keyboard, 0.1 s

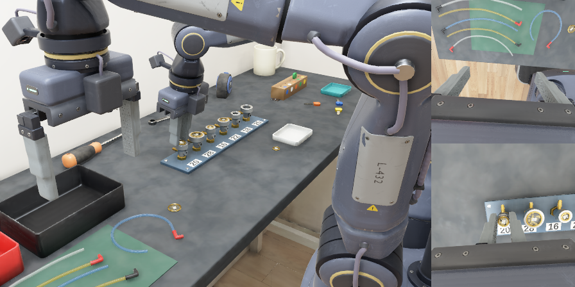R -77 406 845, -14 99 10, 59 0 81, 19. L -140 245 436, 0 100 0, 59 0 81, 110. Camera 465, 0 45 89, 100 0 0

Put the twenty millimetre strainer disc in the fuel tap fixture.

R> z10
